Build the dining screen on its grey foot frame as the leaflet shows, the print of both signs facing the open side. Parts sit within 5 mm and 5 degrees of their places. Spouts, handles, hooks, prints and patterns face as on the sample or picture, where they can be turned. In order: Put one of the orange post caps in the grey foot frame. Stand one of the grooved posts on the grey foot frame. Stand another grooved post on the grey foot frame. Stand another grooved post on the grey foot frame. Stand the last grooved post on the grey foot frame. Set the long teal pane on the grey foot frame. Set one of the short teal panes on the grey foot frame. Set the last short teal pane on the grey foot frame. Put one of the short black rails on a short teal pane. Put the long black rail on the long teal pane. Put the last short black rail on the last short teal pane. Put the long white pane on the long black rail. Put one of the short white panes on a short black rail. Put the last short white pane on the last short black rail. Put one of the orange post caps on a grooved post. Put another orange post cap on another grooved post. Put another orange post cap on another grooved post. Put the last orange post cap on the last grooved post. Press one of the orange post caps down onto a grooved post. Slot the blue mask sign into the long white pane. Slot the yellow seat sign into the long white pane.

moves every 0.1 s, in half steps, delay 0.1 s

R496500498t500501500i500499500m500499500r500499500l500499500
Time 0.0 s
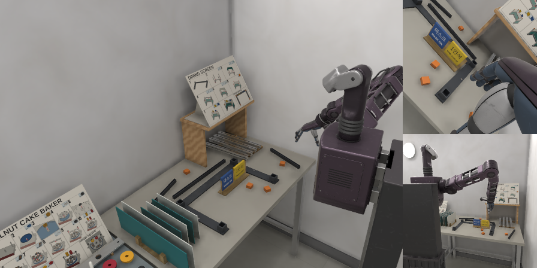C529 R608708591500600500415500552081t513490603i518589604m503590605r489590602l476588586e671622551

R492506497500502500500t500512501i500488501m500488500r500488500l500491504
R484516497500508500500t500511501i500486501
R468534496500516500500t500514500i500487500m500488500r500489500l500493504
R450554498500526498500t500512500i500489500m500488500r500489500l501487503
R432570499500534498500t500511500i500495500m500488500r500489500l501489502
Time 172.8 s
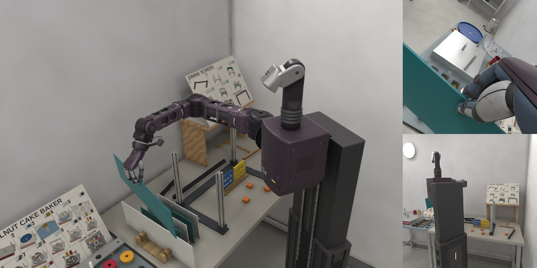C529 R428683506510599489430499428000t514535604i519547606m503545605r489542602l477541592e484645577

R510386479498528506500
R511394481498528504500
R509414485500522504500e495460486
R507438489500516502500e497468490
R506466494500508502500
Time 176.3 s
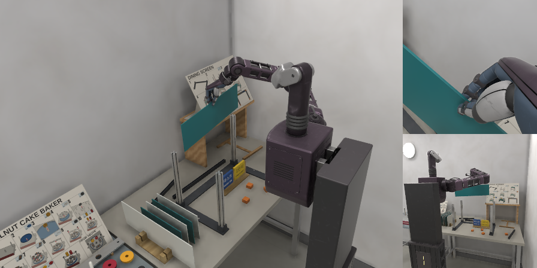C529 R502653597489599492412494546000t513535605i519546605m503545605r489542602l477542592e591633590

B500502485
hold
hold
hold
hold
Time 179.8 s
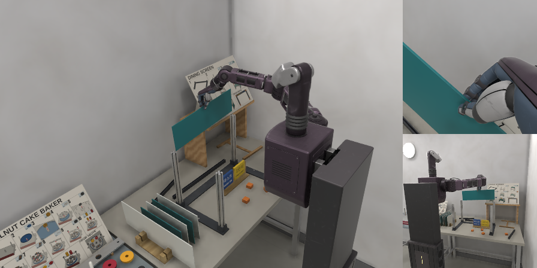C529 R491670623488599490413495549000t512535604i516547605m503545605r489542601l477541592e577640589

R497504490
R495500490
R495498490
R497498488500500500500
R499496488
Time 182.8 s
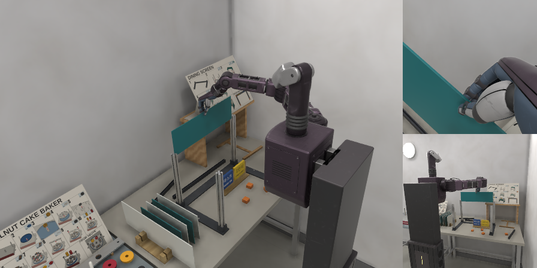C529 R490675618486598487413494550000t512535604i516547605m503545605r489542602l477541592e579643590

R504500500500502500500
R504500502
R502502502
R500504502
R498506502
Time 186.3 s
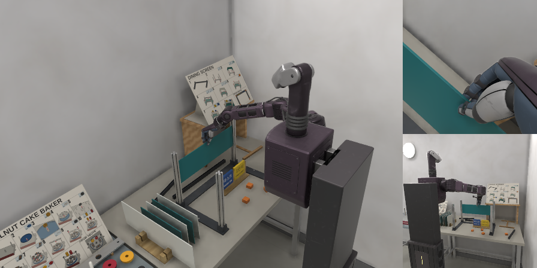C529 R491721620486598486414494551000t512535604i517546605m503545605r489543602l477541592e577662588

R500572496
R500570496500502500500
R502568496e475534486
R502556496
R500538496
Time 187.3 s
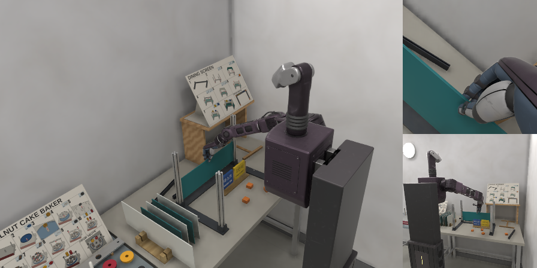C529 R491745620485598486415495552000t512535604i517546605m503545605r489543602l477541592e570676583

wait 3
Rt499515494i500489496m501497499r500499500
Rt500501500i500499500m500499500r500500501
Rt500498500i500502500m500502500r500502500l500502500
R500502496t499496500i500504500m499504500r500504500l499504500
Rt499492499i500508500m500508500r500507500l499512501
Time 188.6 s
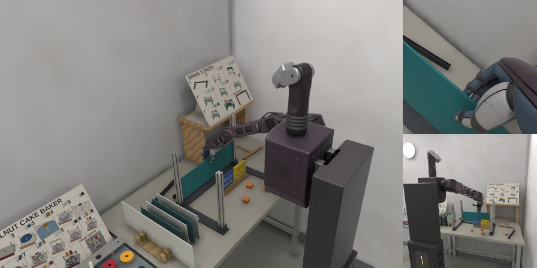C529 R491745620486598486414495552015t512525604i518554605m503553605r489552602l477554592e569677582

hold
hold
hold
R500486496t500503500i500498500m500499500r500499500l500499500
R502470494t500508498i500496499m500498499
R503448486500494500500t500502500i500498500m500499500
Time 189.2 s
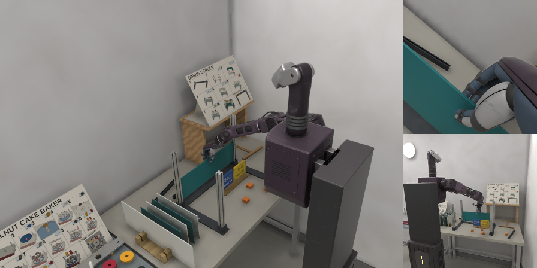C529 R491744620486598486415495552012t513528604i518552605m504553605r490553602l477554592e570676583

R506434469500488498500t500498500i500501500
R508434445502476498500t500496501
R512448421502468496500i500501500
R515462409500462496500
R515466407498460496500e533478508
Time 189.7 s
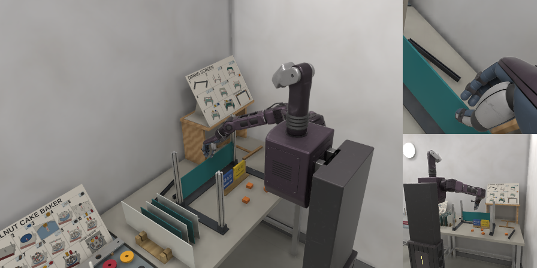C529 R493730609490598485407496537012t513527604i518552605m504552605r490552602l477554592e578668587

R513466407498460496500e525480506
R513466405500460496500e517476507
R515466405500460496500e516482505
R515464405500460496500
R513466407500460496500
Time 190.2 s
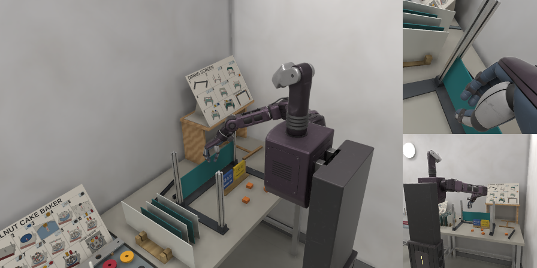C529 R497722587498599484400499504012t513527604i518552605m504552605r490552602l477554592e584663588

R513466407500460496500
R511468413498462496500
R510472423498466496500
R508478441500476498500
R505486462500484498500
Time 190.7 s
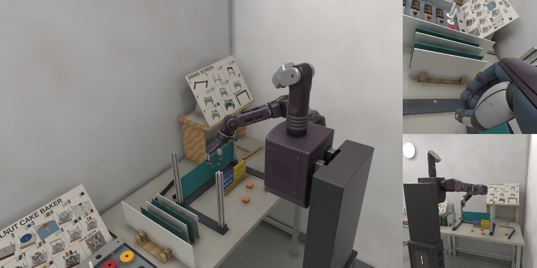C529 R500715568506599484403502476012t513527604i518552605m504552605r490552602l477554592e584660589

R502494480
hold
R500500496
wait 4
R500500498
hold
hold
B500500503
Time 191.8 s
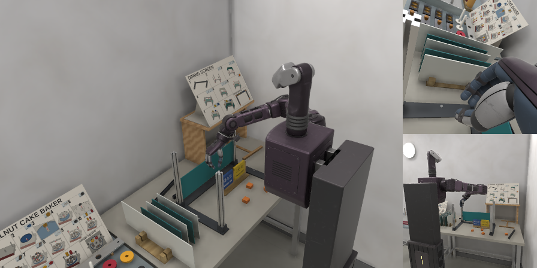C529 R500714563508598484405502469012t513527604i518552605m504552605r490552602l477554592e583660589

B500500513
B500500528
B500501543
B500501555
B500501565
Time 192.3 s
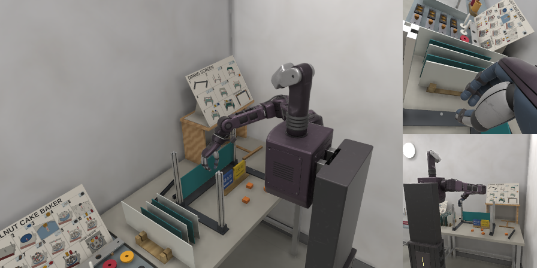C529 R494714558508598485407502462012t513527604i518552605m504552605r490552602l477554592e575660589

B500500572
B500501575
B500501575
B500501573
B500500567
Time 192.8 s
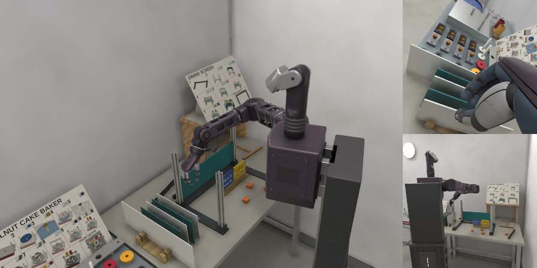C529 R474714535512598487420502440012t513527604i518552605m504552605r490552602l477554592e544660586

B500500557
B500501546
B500501533
B500500518
hold
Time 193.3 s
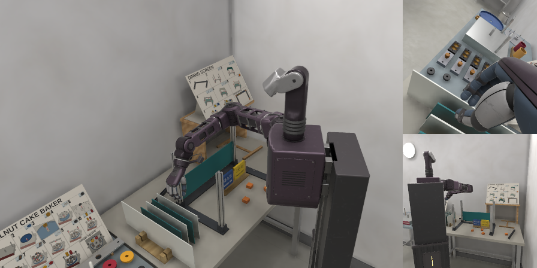C529 R463714515514598490433502426012t513527604i518552605m504552605r490552602l477554592e522660578

hold
hold
hold
hold
hold
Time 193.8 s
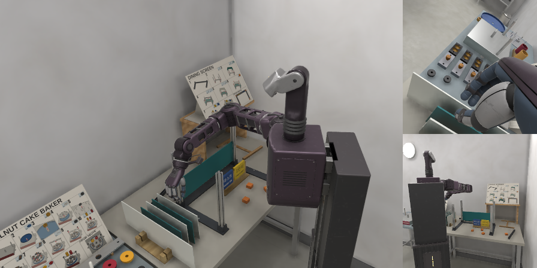C529 R463714514514598490434502425012t513527604i518552605m504552605r490552602l477554592e521660578

R502510498e502510502
R502526498e502528502
R502544498e502544502
R500550498e502552500
R500548498e502548500
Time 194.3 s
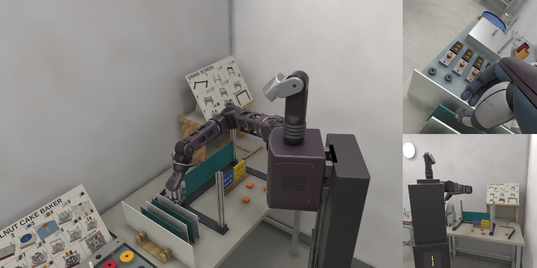C529 R463719514514598490434502425012t513527604i518552605m504552605r490552602l477554592e521665578

R502538498e500540500
R502520498e500522502
Re502512502
hold
hold
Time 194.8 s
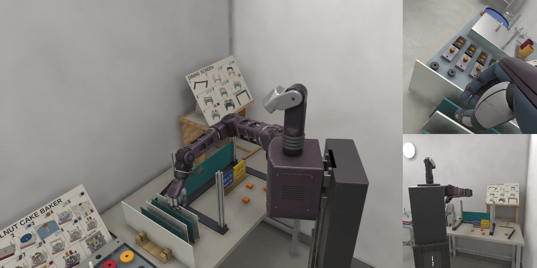C529 R463726514514598490434502425012t513527604i518552605m504552605r490552602l477554592e521673578

hold
R492504501
R482510503
R463518511
R445526516
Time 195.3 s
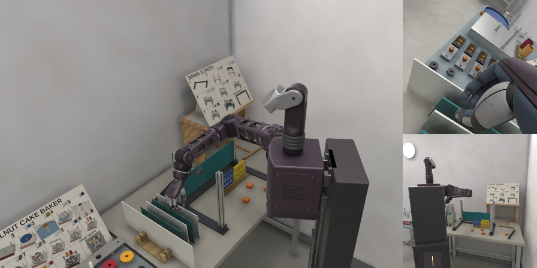C529 R461727515515598490434502425012t513527604i518552605m504552605r490552602l477554592e520673577

R428534524
R422538528
R424536528
R436532525
R451524518e471510466
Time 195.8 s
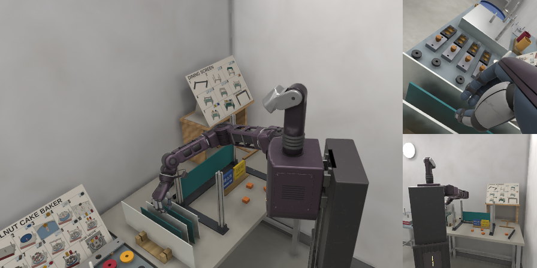C529 R445735521515598490434502425012t513527604i518552605m504552605r490552602l477554592e512679569

R469516510
R484506503
hold
hold
hold
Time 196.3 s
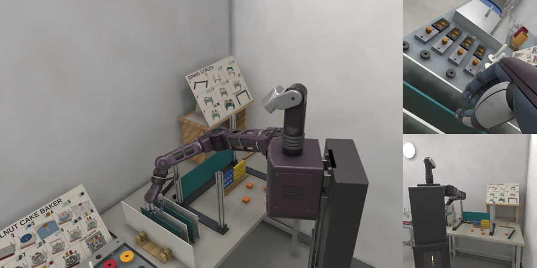C529 R437739524515598490434502425012t513527604i518552605m504552605r490552602l477554592e507681564

hold
R502508500
R502518500
R502532498
R502538498
R502540498
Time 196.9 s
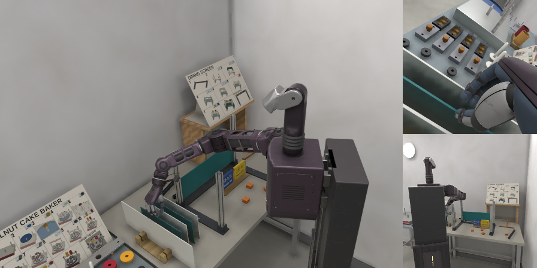C529 R437742524515598490434502425012t513527604i518552605m504552605r490552602l477554592e507683563

R502536498
R502528498
R502520498
R502510498
hold
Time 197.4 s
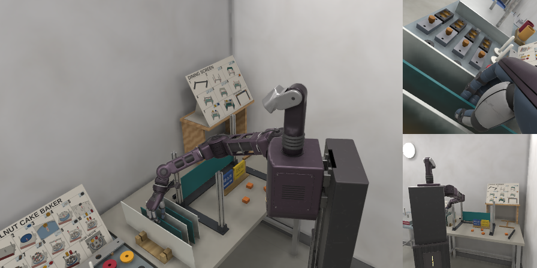C529 R437750524515598490434502425012t513527604i518552605m504551605r490552602l477554592e506687560

R502502496
hold
hold
Rt500505500i500495500m500496500r500495500l500495500
hold
Rt500505500i500495500m500496500r500495500l500495500
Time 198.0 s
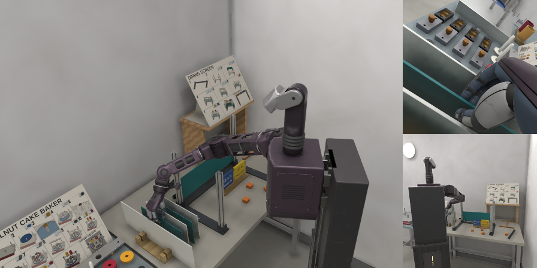C529 R437751524514598490434502425010t513528604i518551605m504550605r490551602l477553592e506688560

Rt500504500i500495500m500496500r500495500l500495500
Rt500504500i500495500m500496500r500495500l500495500
Rt500501500m500499500r500495500l500495500
Rt501513495i499494497m500498499r500498499l500496500
Rt503525488i499489494m500496497r500497498
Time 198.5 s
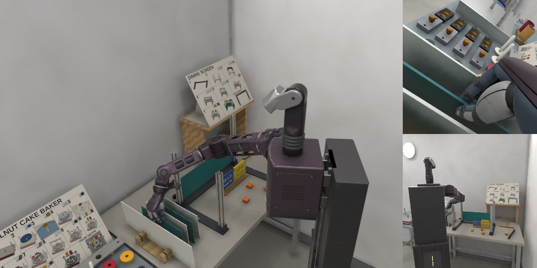C529 R437751524515598490434502425001t513531605i518545606m504545606r490544603l477544592e506688560

Rt504533481i499485492m500493496r501495498l501498499
Rt504531483r501496498
R502498498500502502500i499484492m501492496r501495498l501497499
hold
hold
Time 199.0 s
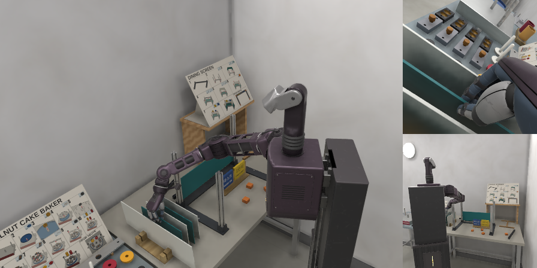C529 R437751524514599490434502425000t513534604i517544605m504545605r490544603l476544592e506688560

hold
hold
R500494498500496500500
R500490498500490500500
R500484496500484500500
R502480496500480500500
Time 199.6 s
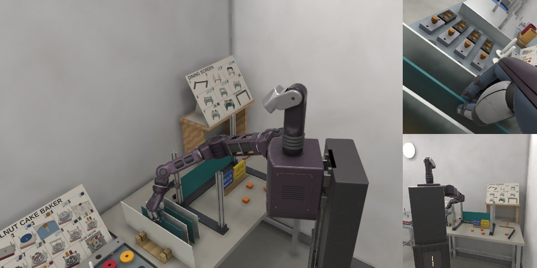C529 R437750524514599491437502422000t513534604i518544605m504544605r490544602l477542592e506688559

R502468496500478500500
R502454498500478500500
R500438498
R502428498500494500500e493460517
R502422498
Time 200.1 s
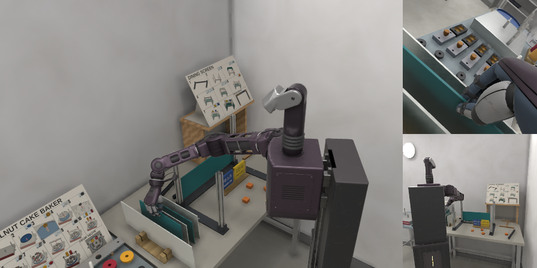C529 R437740524515599493450502414000t514534604i518545605m504544604r490542602l477541591e503684558

R502422498
R502424498
R502422496t502529484i498482491m499494497
R502424498
R502424498
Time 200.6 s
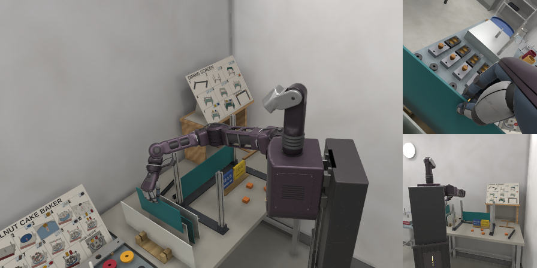C529 R437722524515599493450502413000t514534604i518545605m503544604r490542602l477541591e504675563

R502438496
R502456496e498472504
R502476498
hold
hold
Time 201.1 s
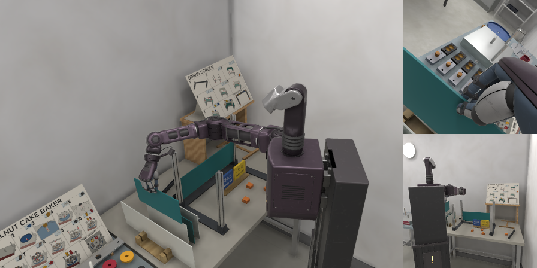C529 R437711524516599493450502413000t514534604i519545605m502544604r490542602l477541591e504668565

hold
R505490488502504498500
R508480477502510498500t501529484i497481491
R513462459502520498500
R518450442500528496500
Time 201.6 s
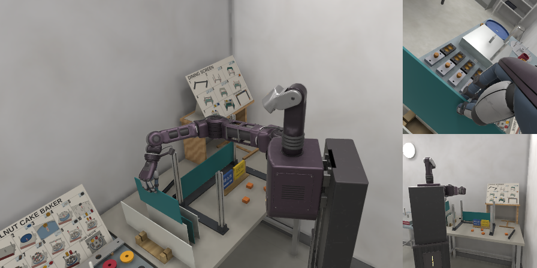C529 R438709521516598493446503416000t514534604i519545606m502544604r490542602l477541591e504667565

R523438428500536496500
R524434424502540494500
R524430422502542494500
R524430420502540494500
R526430420500542494500
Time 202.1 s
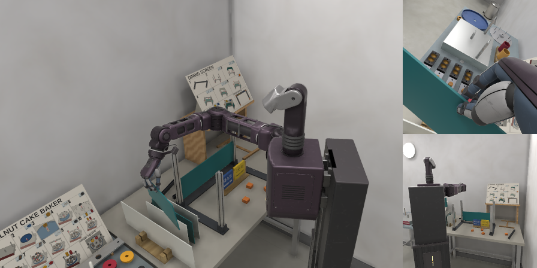C529 R443693504517598489423506436000t514534604i519545606m502544604r490542602l477541591e505657566

R526430420502542494500e486434471
R526430420502542494500e483428461
R524430420502542494500t500529484i497480490
R524430420500542494500
R524432422500542494500
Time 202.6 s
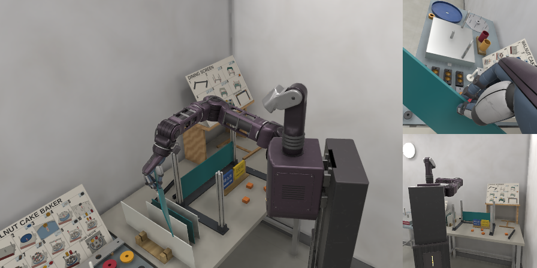C529 R448677485517597484406511466000t514534604i518545606m502544604r490542602l477541591e500641558

R524434426502540494500e495418432
R523442434502534496500e507408431
R518454450502526498500e514422443
R513470465500518498500e511450459
R507486483
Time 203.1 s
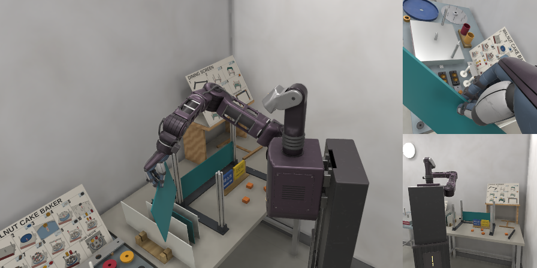C529 R453663470515597480401514494000t513534604i518545606m502544604r490542602l477541591e500622542

R502494494
R500498498500500500500
R502498498
hold
B500500498
